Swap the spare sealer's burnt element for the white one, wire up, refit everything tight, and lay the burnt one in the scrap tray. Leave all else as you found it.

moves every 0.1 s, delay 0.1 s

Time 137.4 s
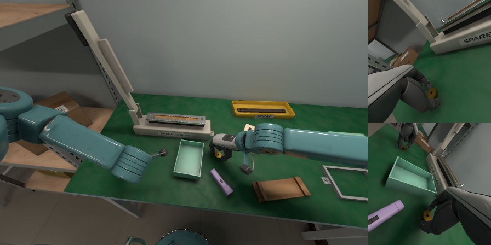C548 R535623318500600499429501570014t515526624i515567626m506543574e617558274 L456624307500600500571500430015t515474624i516432625m507457574e409549300

Rt500501500i500498500 Lt500496500i500504500
Rt500505498i500494498m500500499 Lt500499500i500502500
Rt501510497i502489497m500500497 Lt500494498i500507498m500500499
Rt501513496i502487496 Lt501489497i502511497m500500497
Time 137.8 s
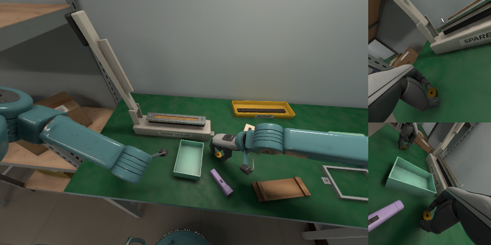C548 R535623318500600499429501570012t515527624i515565625m506543574e617558274 L456624307500600500571500430012t515472625i515433626m507457574e409549300

Rm500500497 L500499500t501488496i502512496
R500495500t501513497m500500497 L500495500t501487497i502513497m500500497
R500491500501499501500m500500497 L500489501m500500497
R500487500501495501500m500500497 L500480504i501512497m500500497
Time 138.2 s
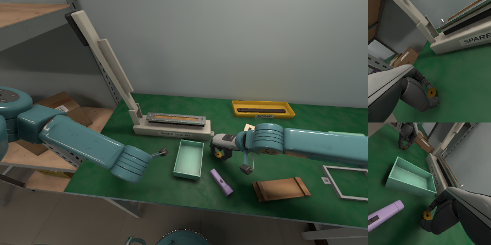C548 R535622318500600500429500570011t516528624i516564625m506544569e618557273 L456621307500600500571500430010t515471624i516435625m507457570e408548300

R500484500500491500500 L501471509500499500500m500500497
R500480500499487500500m500500497 L503467517500493500500e501478503
R500477500500484500500e502478504 L506468522500487500500m500500497e510473506
R501475500500483500500m500500497 L508475524499483500500e516472508
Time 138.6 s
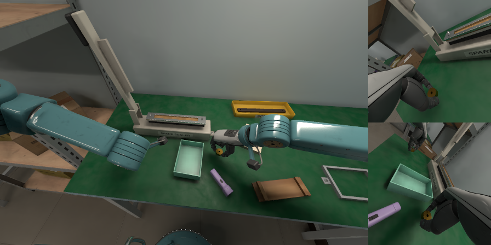C548 R535615318500600500419500559011t516528624i516564625m507544567e619550274 L457610312500600500576500435010t515471624i515435625m507456567e409539301

R500474501500482500500 L508482523500481500500m500500497e520472508
R499476502500482500500m500501498 L508487523500481500500e524474508
R498476503500481500500 L508487523500481500500e522478506
R497480506499481500500 L507487522500480500500m500499499e521480504
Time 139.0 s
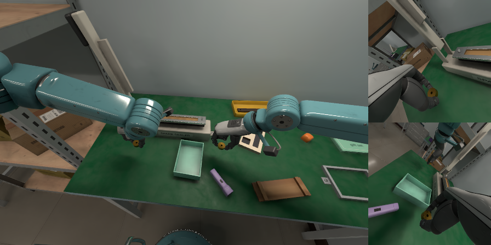C548 R535604319500600500407500536011t516528624i516564625m507544564e619543276 L460602322500600500591500458010t515471624i515435625m507456564e418528304

R495482509500481500500 L507488522500480500500e523485504
R494487511500482500500 L506490522500481500500e521487503
R492490515500482500500 L506491522501481500500e521491503
R490493518500481500500 L505493522501481500500e521495503
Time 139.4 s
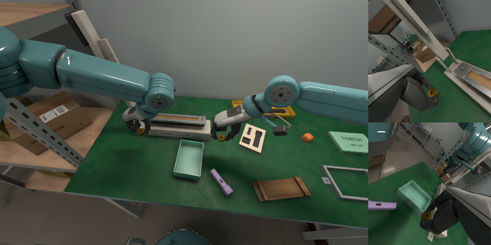C548 R533597323500600500400500509011t516528624i516564625m507545564e613542282 L463598331500600499599500486011t515471624i515435625m507456563e427522305

R489497520500481500500 L504496521500481500500e522497503
R489499522500482500500 L503497520500481500500e521500503
R489500523500482499500 L502498520501481500500e519507504
R488499524501482500500 L502499519501481500500e518511504
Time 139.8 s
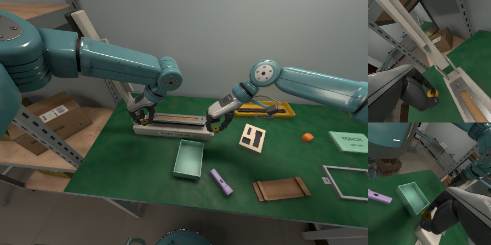C548 R528596332500600499402500482011t516528624i516564625m507545564e600544291 L465596340500600500599500515011t515471624i515435625m507455563e436523307

R487500524501482500500 L502500519500481500500e520513503
R488501524501482500500 L502501519500481500500e522515503
R488500523501482500500 L502500519501481500500
R490500520500485499500 L501500517501483500500
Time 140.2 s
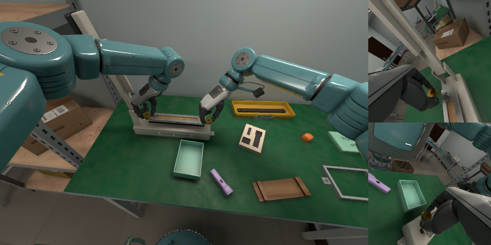C548 R523596342499600500410499456011t516528624i516564625m507545564e581545299 L466596348500600500591500542011t515471624i515435625m507455563e445529308

R492500517500488499500 L501500514500486500500
R495501511501492500500 L501502509500491500500
R498503506501496500500 L501503505501495500500
R500502503
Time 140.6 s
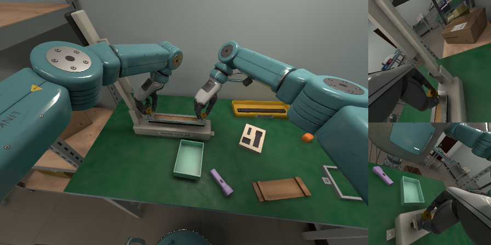C548 R520596348499600500419499442011t516528624i516564625m507545564e567544302 L466597353500600500582500558011t515471624i515435625m507455563e452535308

hold
hold
hold
hold
R500501500 L500501500
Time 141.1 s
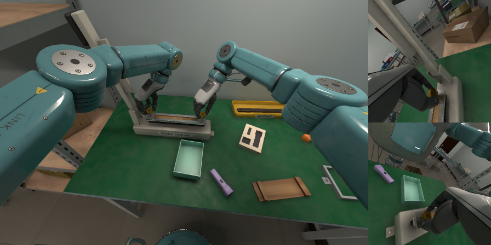C548 R520597348500600500419500442011t516528624i516564625m507545564e566544302 L466597353500600501581499558011t515471624i515435625m507455563e452535308

R500503500 L500503501
R500505500500499500500 L500505501499499500500
R500506500 L500505500
R500506500 L500505500
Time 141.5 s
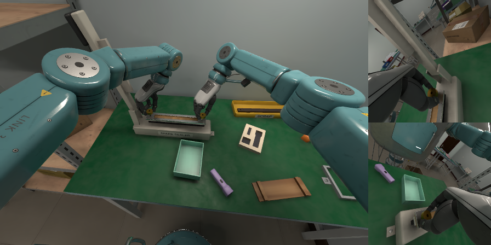C548 R520598348500600500419500441011t516528624i516564625m507545564e566545302 L466598354500600500581500559011t515471624i515435625m507455563e454536307

R500506500 L500505500
R500504500 L500504500
R500502500 L500502500
hold
